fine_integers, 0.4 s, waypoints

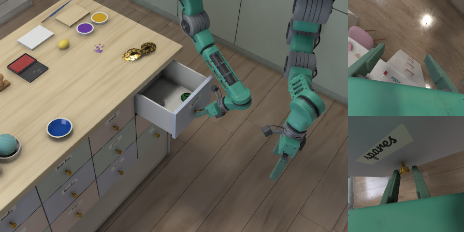R 166 -79 43, 24 -69 -68, -94 0 -34, 31. L 475 407 433, 22 -10 -97, -91 -37 -17, 104. Base. Camera 1396 652 1694, -53 -37 -76, -59 80 2
16622,-7857,4255,17274,-19955,10716,3076,47468,40676,43317,-25402,17326,-3742,10400,0,0,0

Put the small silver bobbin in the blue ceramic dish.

16636,-7933,4276,17305,-19978,10674,3374,47483,40601,43317,-25408,17329,-3753,10400,-1,16,1
